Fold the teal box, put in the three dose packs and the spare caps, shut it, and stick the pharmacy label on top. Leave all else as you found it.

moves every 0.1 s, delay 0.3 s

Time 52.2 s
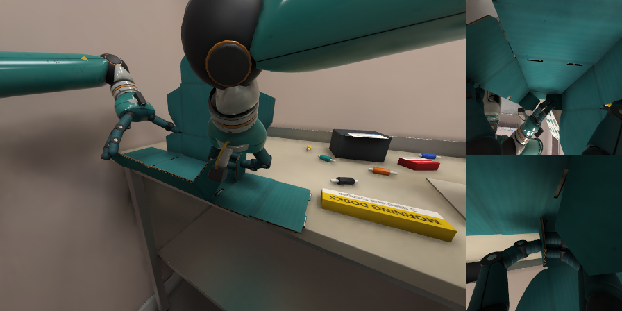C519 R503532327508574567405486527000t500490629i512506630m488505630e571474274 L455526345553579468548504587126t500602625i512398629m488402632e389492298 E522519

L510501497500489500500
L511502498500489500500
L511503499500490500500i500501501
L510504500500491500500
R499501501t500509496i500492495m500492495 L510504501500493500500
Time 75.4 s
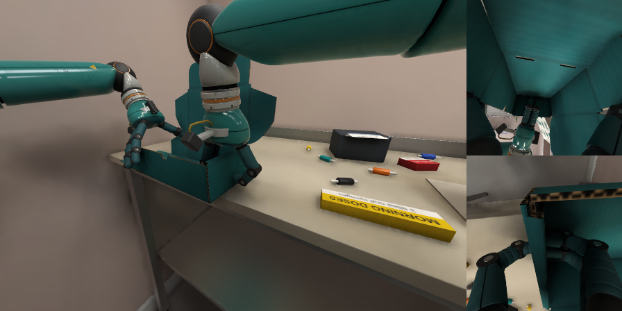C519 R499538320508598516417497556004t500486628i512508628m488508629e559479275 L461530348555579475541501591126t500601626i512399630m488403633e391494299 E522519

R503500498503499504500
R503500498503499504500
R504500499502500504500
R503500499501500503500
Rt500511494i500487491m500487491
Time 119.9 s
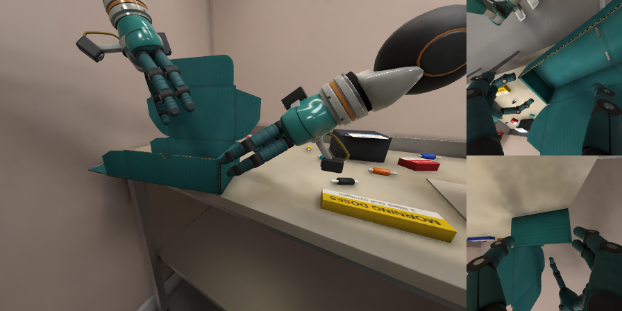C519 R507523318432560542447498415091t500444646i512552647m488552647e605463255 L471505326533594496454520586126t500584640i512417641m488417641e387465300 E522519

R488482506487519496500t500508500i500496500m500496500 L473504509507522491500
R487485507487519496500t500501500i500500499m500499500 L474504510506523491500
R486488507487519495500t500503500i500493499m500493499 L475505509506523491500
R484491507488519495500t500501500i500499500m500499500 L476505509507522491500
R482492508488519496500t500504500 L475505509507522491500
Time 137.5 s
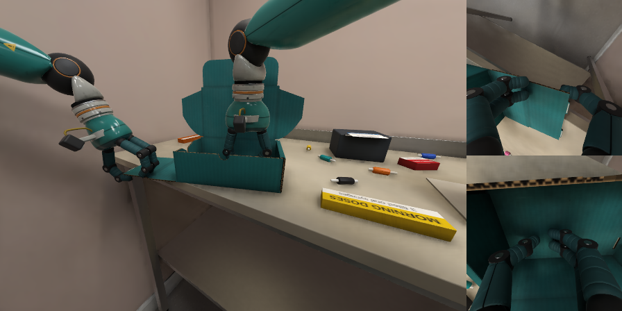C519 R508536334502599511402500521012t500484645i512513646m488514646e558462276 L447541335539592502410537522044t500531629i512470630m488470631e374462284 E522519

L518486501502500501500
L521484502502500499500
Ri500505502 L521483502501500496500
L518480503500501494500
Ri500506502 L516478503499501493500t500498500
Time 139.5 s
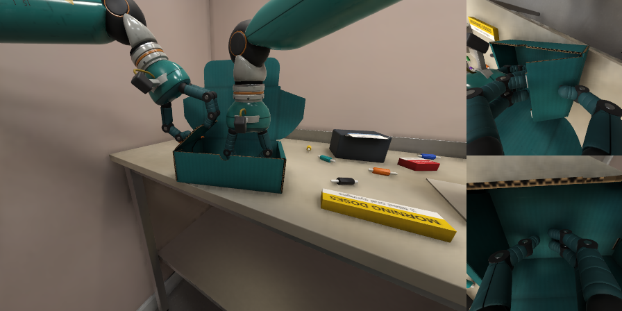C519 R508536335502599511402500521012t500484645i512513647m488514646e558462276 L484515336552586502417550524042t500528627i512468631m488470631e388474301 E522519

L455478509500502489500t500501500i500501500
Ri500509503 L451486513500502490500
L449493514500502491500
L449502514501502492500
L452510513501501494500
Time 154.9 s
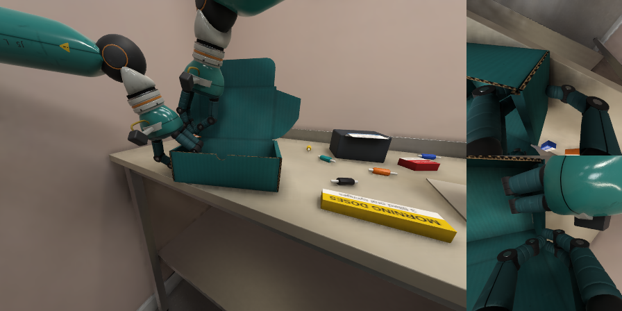C519 R476516347471593523407467515000t500495645i512504646m488505646e540460276 L473536339533592519407528525008t500510627i512485629m488486631e385472299 E522519

R500501500
R501504499
R502507500
R502507501
R500507501
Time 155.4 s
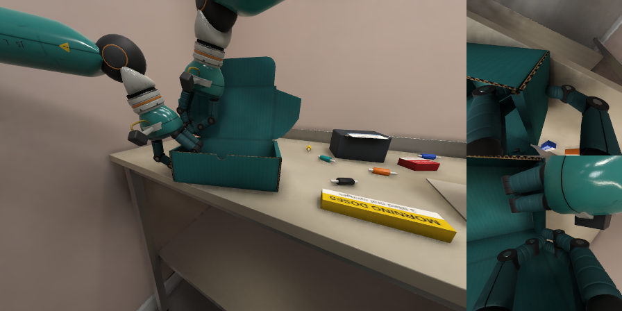C519 R476516348471593523407467515000t500495645i512504646m488505646e540460276 L473536339533592519407528525008t500510627i512485629m488486631e385472299 E522519

R499506500
R500506500
R500506500
R499507500
R498507500
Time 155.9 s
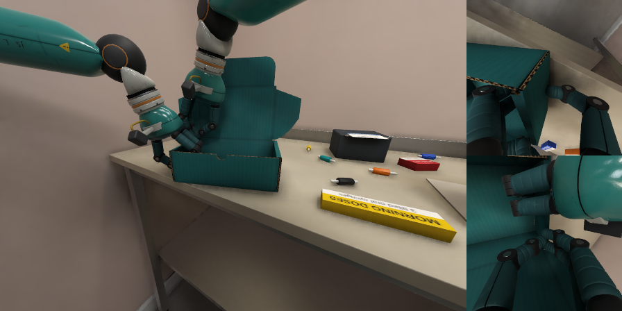C519 R476520348471593523407467515000t500495645i512504646m488505646e541462276 L473536339533592519407528525008t500510627i512485629m488486631e385472299 E522519

R499507500
Lt500499500i500500501m500503498
hold
hold
R499498500 Lt500498500i500501500m500503499
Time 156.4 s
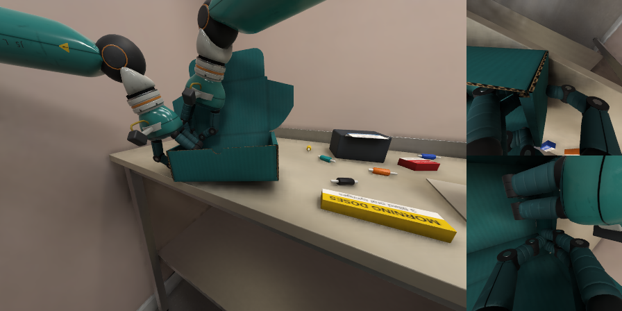C519 R476523348471593523407467515000t500495645i512503646m488505646e541464276 L473536339533592519407528525007t500511627i512485629m488487631e385472298 E522519

R500495500
R500493500
R500493500
R500493500
R501494501 Lt500498499
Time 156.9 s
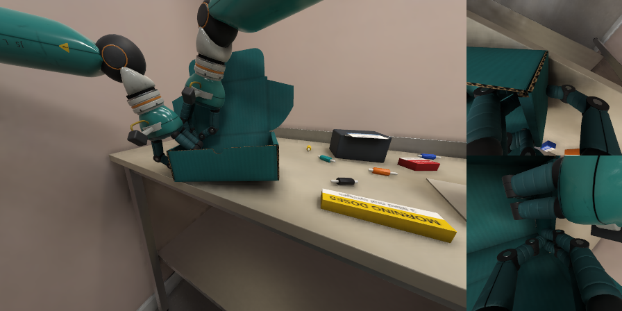C519 R476522347471593523407467515000t500495645i512503646m488505646e541464276 L473536339533592519407529525007t500511628i512486630m488487630e385472298 E522519

R501494501
R500494500
R499496500
hold
R498500500
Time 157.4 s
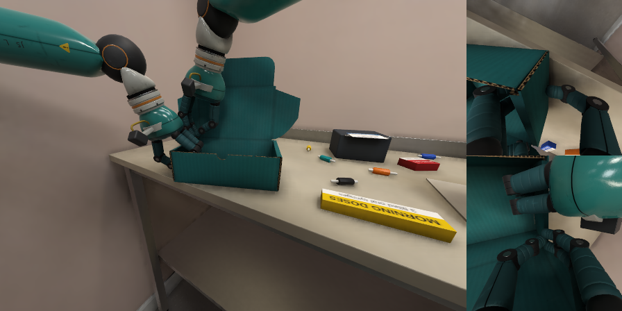C519 R476518348471593523407467515000t500495645i512504646m488505646e541462276 L473536339533592519407528525008t500510627i512485630m488486631e385472299 E522519

R498500501
R498500501
R499500500
hold
hold
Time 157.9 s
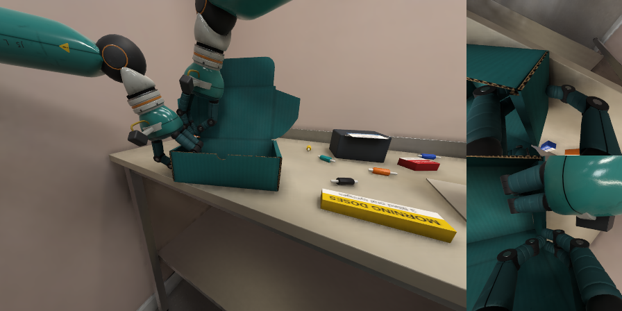C519 R476517348471593523407467515000t500495645i512504646m488505646e540461276 L473536339533592519407528525008t500510627i512485630m488486631e385472299 E522519

R500502500
R500505500
R500506500
R499505500
R499505500e500499499
R500506500
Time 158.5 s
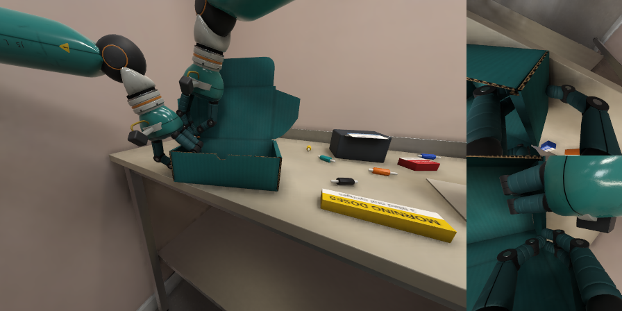C519 R475518348471593523407467515000t500495645i512504646m488505646e540462276 L473536339533592519407528525008t500510627i512485630m488486631e385472299 E522519

R501507500i500497499
R500509501500500500500
R500512501
R501513500i500497500
R501513500i500498500
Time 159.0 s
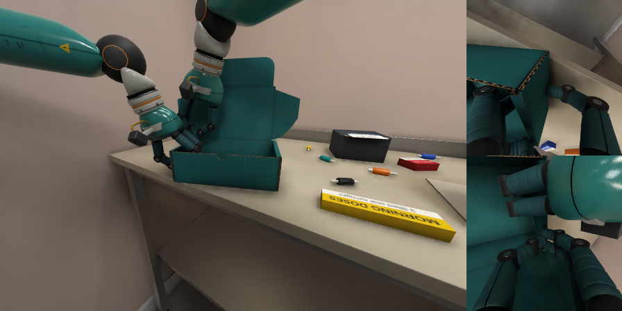C519 R475520348470592524407466515000t500495645i512504646m488505646e540462276 L473536339533592519407528525008t500511627i512485630m488486631e385472299 E522519

hold
Ri500498501
hold
R500512500
hold
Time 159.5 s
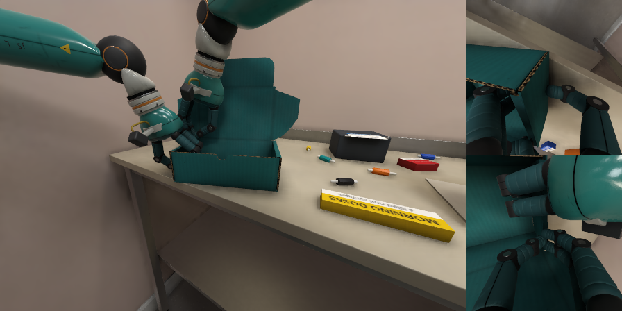C519 R475521348469592524408465515000t500495645i512504644m488505646e540463276 L473537339533592519407528525008t500510627i512485630m488486631e385472299 E522519

R500510500t500495503i500504504m500506502 Lt500495498i500502499m500507496
R500506500t500465508i500531508m500534506 Lt500492496i500505498m500510495
R500502500t500432500i500565502m500562501 Lt500492495m500510494
R499499500t500433493i500570496m500560495 Lt500491495
R500491501t500454488i500552488m500542491 Li500505498m500508496
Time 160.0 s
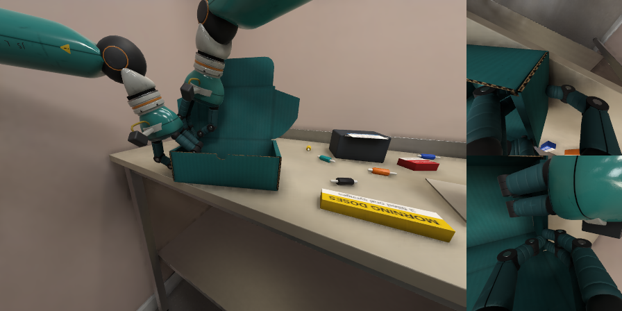C519 R475520348469592523407465515000t500492646i512505645m488509647e540463276 L473537339533592519407528525007t500510627i512485630m488487631e385472299 E522519

R501489500t500478491i500527490m500527490
R504488497t500493497 Li500504498
R509485493t500497499i500504498
R515483488500501499500t500497498
R517485482499502498500t500497498e530480498
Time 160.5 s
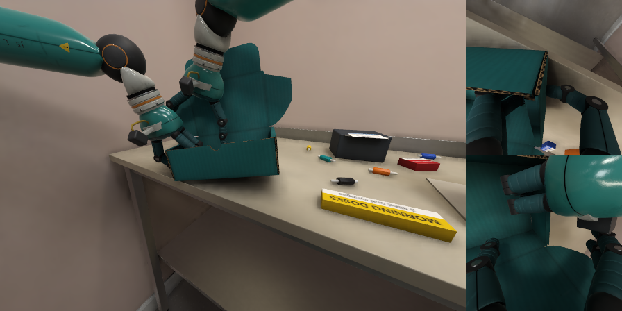C519 R475518348470593523407466515126t500419642i512580643m488576644e540461276 L473536339533592519407528525005t500510628i512487630m488488630e385472299 E522519

R518488478499503497500t500499499
R519490475499504496500
R519491473498505496500
R519492473498505496500
R519493472498504495500 L500500501500501500500
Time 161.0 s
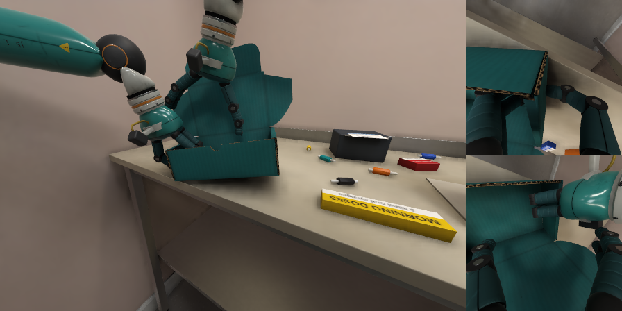C519 R484509339475594525406470518126t500414639i512584641m488584641e554452275 L473536339533592519407528525005t500509628i512487630m488488630e385472299 E522519

R520493472498504495500e519481491 L500500504500503500500
R521494474499505495500e519482490 L501500506500505499500
R524496476499505496500e519484490 L502501507500506499500
R526499479498504496500 L503501509500507500500
R528499482498504496500 L504500510500508500500t500491493i500504499
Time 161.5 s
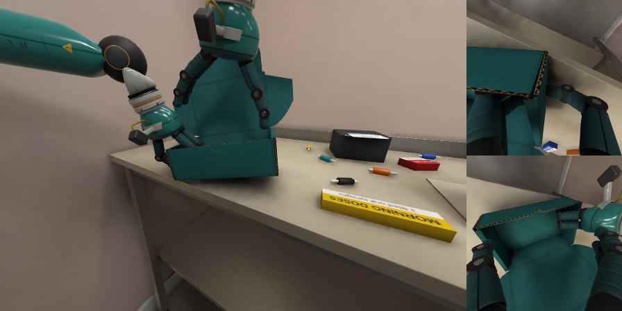C519 R495505324485596525406478527126t500415639i512584641m488584641e567442271 L473536340534592518408528527005t500509628i512487630m488488630e385472299 E522519

R530501484499503496500 L503500510500508500500
R531503486499503496500 L503500511500508500500
R532504487498503497500 L504500512500508500500
R533505489499503497500e521497488 L504501512500509500500
R533506490499503496500e519494487 L505501512500509500500
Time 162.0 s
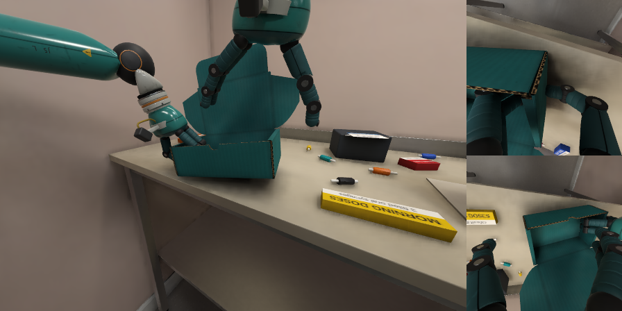C519 R511504313494597525407486534126t500415639i512584641m488584641e579436265 L474536345536592513413528540005t500509627i512486630m488487631e388474301 E522519

R532505490499503496500e520498487 L505500511500509499500
R533505489499504497500e522501486 L505500511500509500500
R533504490499504497500e521497484 L505500512500509500500
R533506490499503497500 L506502510499508500500
R533505489499503497500 L506500510500508499500
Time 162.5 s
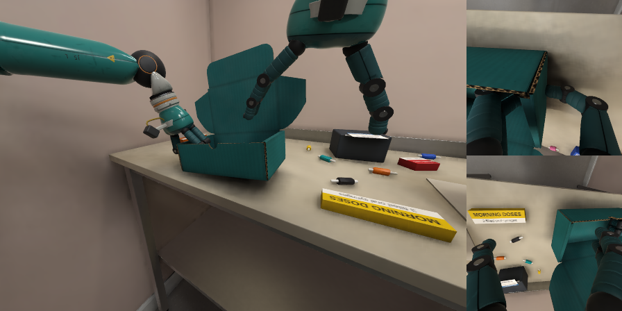C519 R527507308501597523408492539126t500415639i512584641m488584641e591435258 L477536351538592507420529553005t500509627i512486630m488487631e393478305 E522519

R531506490499503497500 L505500510500508500500
R529510491499502497500 L505500508500507500500
R525516492500502497500 L505500507500506500500
R519522494500502497500 L504500506500505500500
R511520497 L502500505500504500500
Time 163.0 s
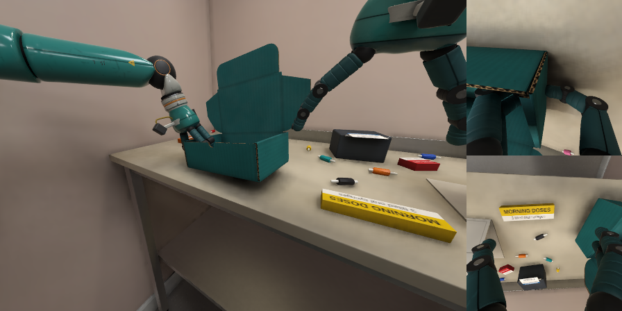C519 R545509302507597522411497545126t500415639i512584641m488584641e602435249 L480537356538592501430529565006t500509627i512486630m488487631e399481309 E522519

R505511499
hold
hold
hold
R499505498 L501499500503500502500t500495497i500502499m500505498
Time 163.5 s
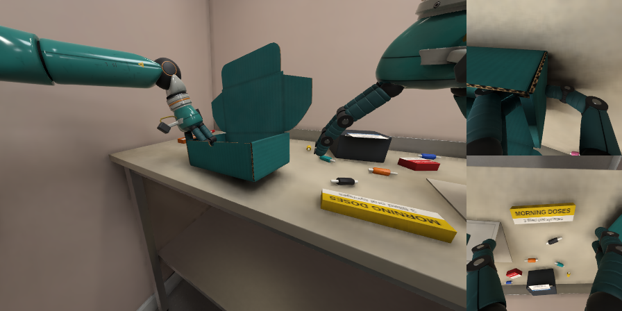C519 R554518299511597522412500547126t500415639i512584641m488584641e607439247 L481537359538592498435528571006t500509627i512486630m488487631e403482310 E522519

R499511496 L501498500505500505500t500500501i500501500m500501500
R500514496e498503503 L500498500504500506500t500502500i500498500m500499500
R500514497 L500498500502500505500t500503499i500497499m500498499
R499514497 L500499500502500505500t500504499i500496499m500496499
R500515497 L500500500502500505500t500509501i500493500m500493500
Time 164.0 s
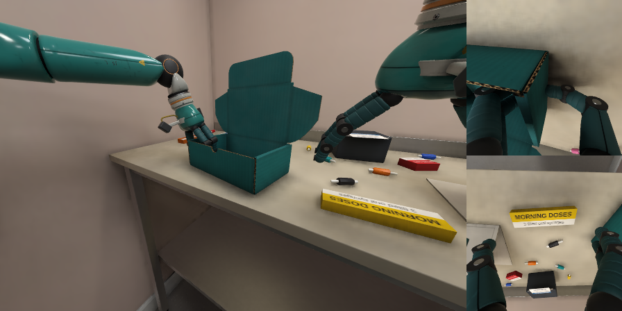C519 R553520298511597522412500547126t500415639i512584641m488584641e607440247 L482536359535594501434523572007t500510628i512486631m488486631e403481311 E522519

R500514499 L500499500502500505500t500509502i500496501
R500514499 L500497500502500506500
R500513500 L500490500502500506500
R500512500 L500484500501500505500
R500509500 L500481500501500504500
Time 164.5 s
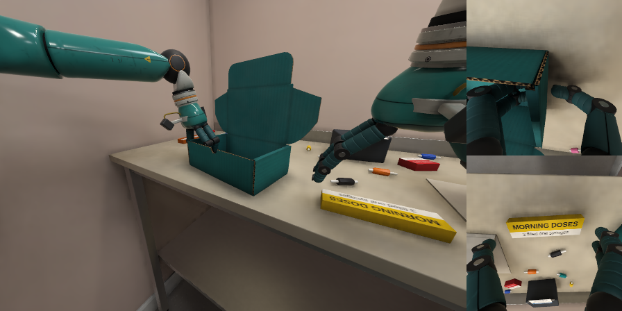C519 R553528297511597522412500547126t500415639i512584641m488584641e607443249 L481536359525597505432514572021t500518628i512480630m488480631e406479312 E522519

R500507500 L500480499501500503500
R500506500 L500478499
R500506500 L499476499500501501500
R500506500 L498474499t500501500
R500505500 L498476499
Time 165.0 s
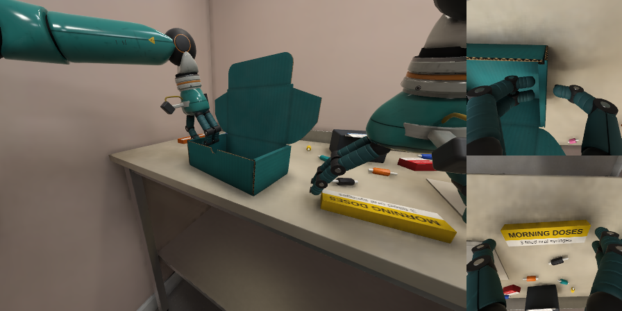C519 R553534297511597522412500547126t500415639i512584641m488584641e607447250 L481526359517598508431506573026t500522629i512479631m488479631e408475314 E522519

R500503500 L499486499
L500495500
hold
hold
Rt500505503i500496503m500496503 L486492492
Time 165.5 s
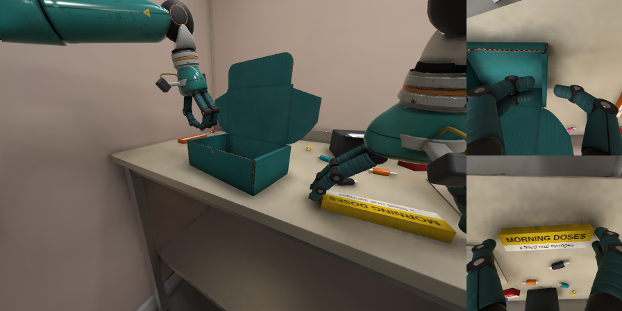C519 R553536297511597522412500547126t500415639i512584641m488584641e607449251 L480516358516598508432505573026t500522629i512479631m488479631e408470314 E522519

Rt500506503i500495503m500495503 L471484483500501501500
Rt500505503i500494503m500494503 L463485479500504502500
Rt500503502i500494503m500494503 L462493477499507502500
Rt500502502i500495503 L462497477498509503500
Rt500503502m500497502 L463498477498510503500
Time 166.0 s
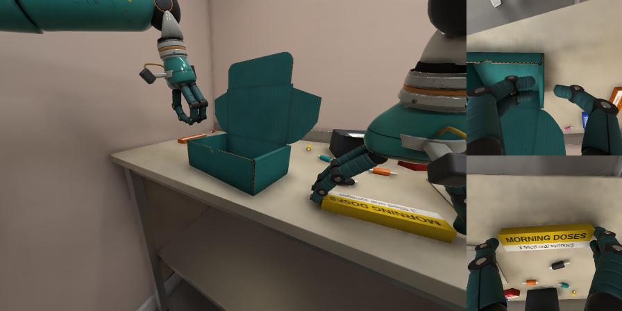C519 R553536297511597522412500547126t500419642i512581643m488581643e607449251 L472511354516598509433504574026t500522629i512479631m488479631e402467311 E522519

Rt500499499i500501499m500496502 L463498476499510503500
Rt500503501i500497501m500499501 L463498476499509503500
Rt500508503i500493503m500495502 L463498477499509503500
Rt500514505i500489504m500492503 L465498478499509503500
Rt500514505i500488504m500490503 L478498486
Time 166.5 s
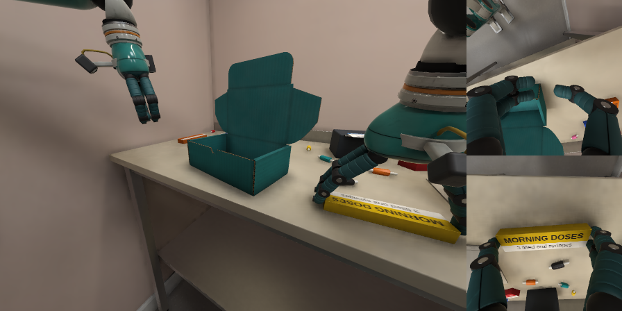C519 R553536297511597522412500547126t500420643i512577645m488576645e607449251 L451510341511599505447502584026t500522629i512479631m488479631e385459297 E522519

Rt500515506i500487505m500488504
L500501500499500500500
Rt500515505
R500497500i500488504m500490503 L498500499500501500500
R500479500 L484499491500504501500
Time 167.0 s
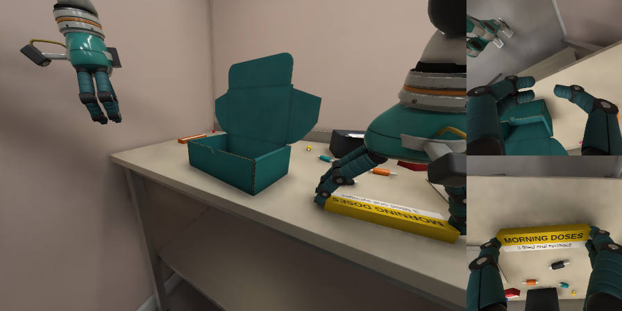C519 R553536297511597522412500547126t500423644i512575646m488575646e607449251 L440509334509600504455501589026t500522629i512479631m488479631e377450284 E522519

R499459501e500475490 L469498481499507503500
R495449503e496471491 L463497475499509503500
R489454507499501500500e491475497 L463498475499509502500e494472460
R478467517499503500500 L462498477499509503500
R466483525500505500500 L463498478499510503500
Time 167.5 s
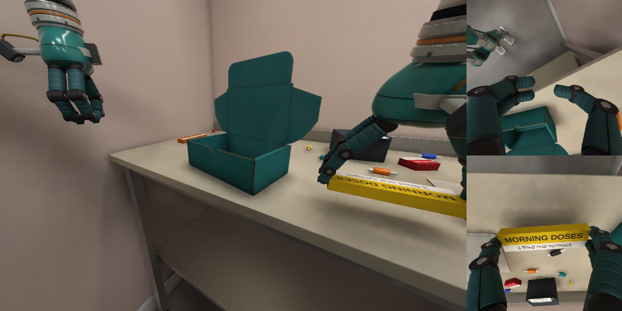C519 R553524297511597522412500547126t500423644i512575646m488575646e607443249 L431508328506600502462501592026t500522629i512479631m488479631e374444277 E522519

R460493530500506500500 L462498477499510503500
R459498531500506500500 L465498478499508502500
R460500531501506500500e455504528 L479498486500505501500
R460500530501506500500e453503524 L494499495500502501500
R460499531501506500500e453506521
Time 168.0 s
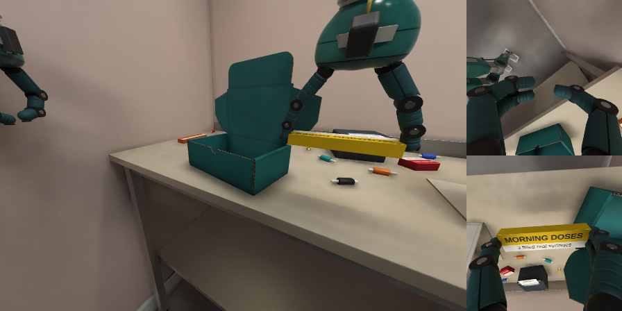C519 R540512307513597520415500553126t500423644i512575646m488575646e594436257 L412508317501600500477500597026t500522629i512479631m488479631e373430255 E522519

R459499531501505501500e452510519
R459500531500505501500e449513516
R461500530501506500500e446513512
R464503530501506500500
R469506529501505500500
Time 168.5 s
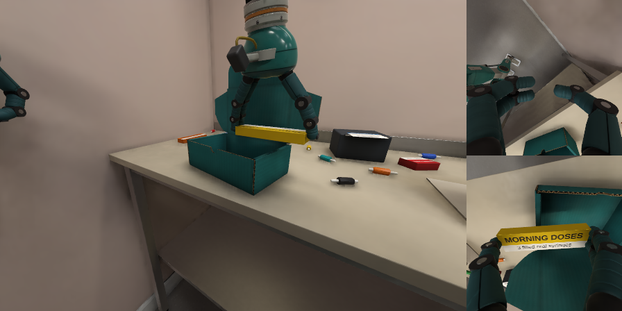C519 R517512324515597518421500562126t500423644i512575646m488575646e568440270 L406507313500600500482500598026t500522629i512479631m488479631e373427249 E522519

R482505518
R495502506
hold
L500500500
R502502502
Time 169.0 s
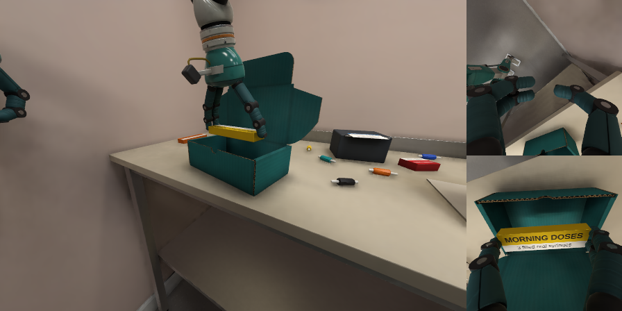C519 R500514338517597517428501569126t500423644i512575646m488575646e542449274 L407508313500600500482500598026t500522629i512479631m488479631e374427250 E522519

R509511510
R516521517
R518526519501501500500
R516528518
R510529511
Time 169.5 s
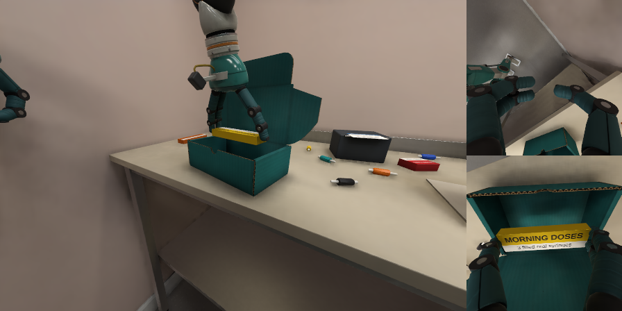C519 R503518341517597517427500569126t500423644i512575646m488575646e542451275 L406508313500600500482500598026t500522629i512479631m488479631e373427250 E522519

R504528504
R501522501i500489504m500489504
R500515501
R500508500
hold
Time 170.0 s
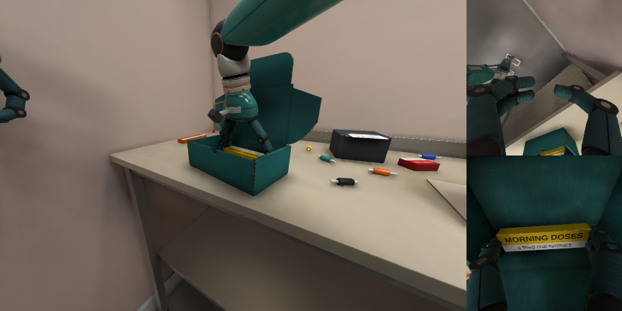C519 R508531347516597518428500569126t500423644i512575646m488575646e541463276 L406508313500600500482500598026t500522629i512479631m488479631e373427250 E522519

R500500500
hold
Rt500511504i500491503m500491503
Rt500504501i500497501m500497501
Rt500499500i500501500m500501500
Rt500498499i500502499m500502499
Rt500497499i500503498m500503498
Rt500497498i500504497m500504497
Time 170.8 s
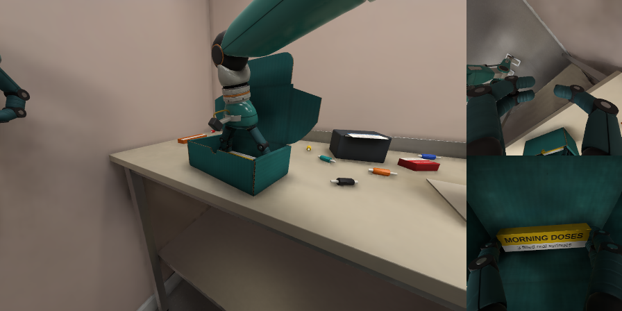C519 R508536347516597518428499569126t500422644i512576645m488576646e540465276 L406508313500600500482500598026t500522629i512479631m488479631e373427250 E522519

Rt500496497i500504497m500504497
Rt500497498
Rt500499499
Rm500501500
hold
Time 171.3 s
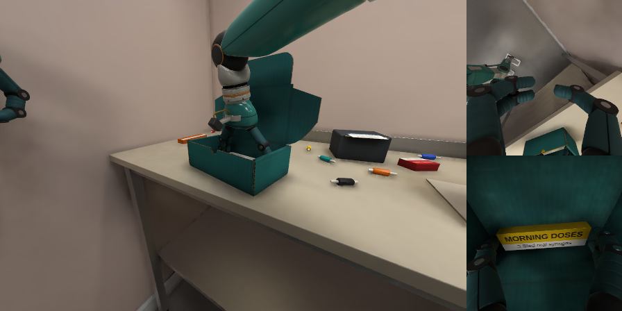C519 R508536347516597518428499569126t500418641i512581642m488580643e540465276 L406508313500600500482500598026t500522629i512479631m488479631e373427250 E522519

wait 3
R500498500
R500487500
R498475499e499481500
R493465493499500500500
R488460485
R488461478499499500500
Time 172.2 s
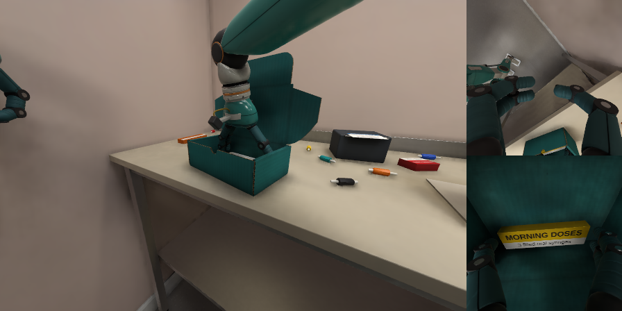C519 R508533347516597518428499569126t500417641i512582642m488581642e541464276 L406508313500600500482500598026t500522629i512479631m488479631e373427250 E522519

R493466471499497501500
R503477463498495501500
R513487457498493501500e544473492
R519492454497493502500e548477489
R520492454497493502500e544483488
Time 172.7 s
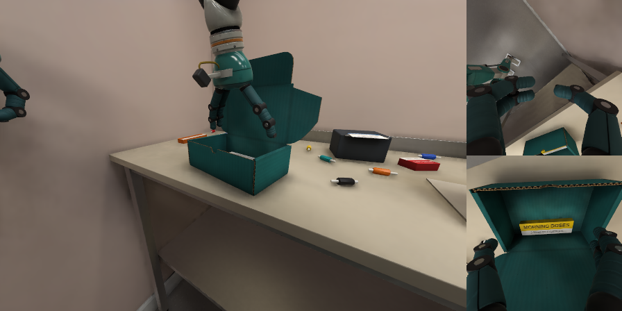C519 R504514338516597518426500568126t500417641i512582642m488581642e547448274 L406507313500600500482500598026t500522629i512479631m488479631e373427250 E522519

R523493456496492501500e543486485
R527494459497493501500e542488483
R532497463497494502500e544493481
R537498467497494501500e544495478
R541497469497494501500e544496474
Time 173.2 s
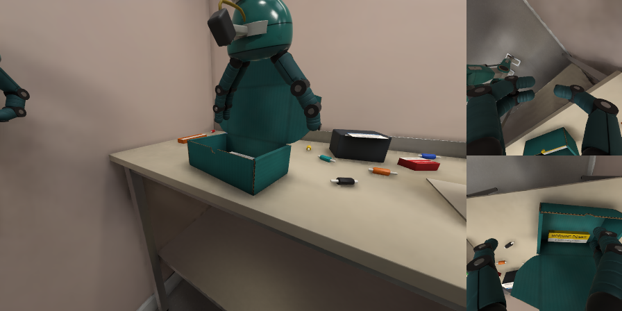C519 R513507314512598516418500557126t500417641i512582642m488581642e571436268 L406507313500600500482500598026t500522629i512479631m488479631e373427250 E522519

R542499470497494501500e543500472
R541499471497494501500e542502469
R541499471497494501500e540501465
R541498472498495501500
R538498474498495500500
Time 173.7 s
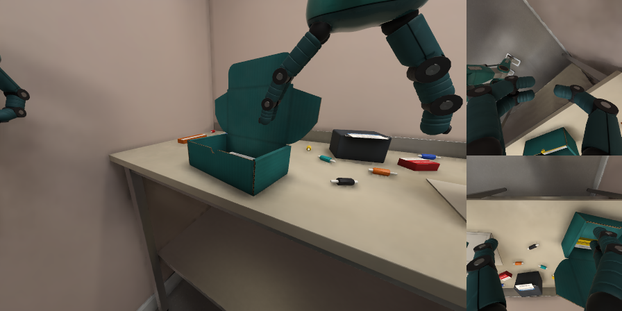C519 R533506295507599514412500547126t500417641i512582642m488581642e595433254 L406507313500600500482500598026t500522629i512479631m488479631e373427250 E522519

R523499483
R508500494499499500500
hold
hold
Lt500500501i500499500
